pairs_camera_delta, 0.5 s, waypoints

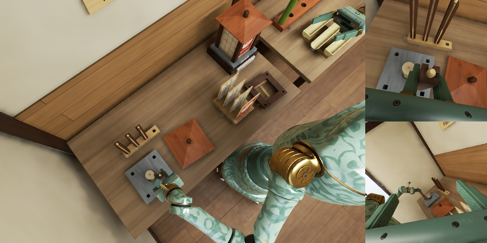R 508 -329 782, -95 30 -3, -26 -76 60, 110. L -100 228 956, -45 -33 83, 78 -60 19, 24. Base. Camera 1215, 1 -29 -96

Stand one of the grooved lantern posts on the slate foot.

R: position x=+0 y=-1 z=-1 rotation rx=+0.1 ry=+0.1 rz=+0.1 | L: position x=-74 y=+78 z=-24 rotation rx=-0.3 ry=+0.1 rz=+0.1 grip=-23 | base forward=+0 left=+0 turn_left=+0.0
